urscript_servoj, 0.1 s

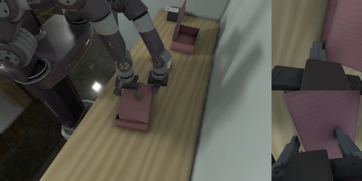R joints -20 24 47 91 -5 14 -68, 402 -68 103, 8 1 -100, 100 5 8, 89. L joints -20 56 28 58 0 38 -67, 521 18 65, 1 -1 -100, -100 -6 -1, 0. Torso joints 765. Base. Camera 540 -480 714, -15 58 -80, 97 26 0
servoj([-0.3538, 0.4128, 0.8261, 1.5796, -0.0819, 0.2462, -1.1898]) # right
rq_move(13) # right
servoj([-0.3535, 0.9715, 0.4890, 1.0129, 0.0049, 0.6564, -1.1658]) # left
rq_move(255) # left
set_torso([0.765])
set_base([0.000, 0.000, 0.0000])

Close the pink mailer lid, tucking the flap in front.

servoj([-0.3506, 0.4510, 0.8126, 1.5605, -0.0231, 0.2837, -1.2495]) # right
rq_move(14) # right
servoj([-0.3532, 0.9732, 0.4883, 1.0115, 0.0051, 0.6572, -1.1662]) # left
rq_move(254) # left
set_base([0.000, 0.000, 0.0001])
